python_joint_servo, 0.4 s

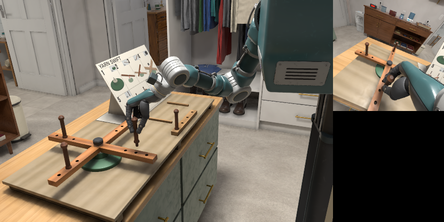R joints 17 30 -39 127 9 -84 70, 467 -45 187, 10 31 -95, 97 -25 2, 5, tips 15 34 124, 24 53 125, 6 56 125, -10 40 61, -20 38 55. Torso joints 683. Base. Camera 169 756 619, 22 -89 -40, -98 -22 -4
arm.servo_j([0.296, 0.531, -0.686, 2.214, 0.155, -1.475, 1.224])
arm.gripper.move(0.005)
arm.move_thumb(0.015, 0.034, 0.124)
arm.move_index(0.024, 0.053, 0.125)
arm.move_middle(0.006, 0.056, 0.125)
arm.move_ring(-0.010, 0.040, 0.061)
arm.move_little(-0.020, 0.038, 0.055)
torso.move(0.683)
base.move(0.000, 0.000, 0.000)

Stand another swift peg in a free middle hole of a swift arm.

arm.servo_j([0.304, 0.520, -0.722, 2.189, 0.121, -1.463, 1.237])
arm.gripper.move(0.000)
arm.move_thumb(0.016, 0.047, 0.119)
arm.move_index(0.022, 0.047, 0.123)
arm.move_middle(0.006, 0.049, 0.122)
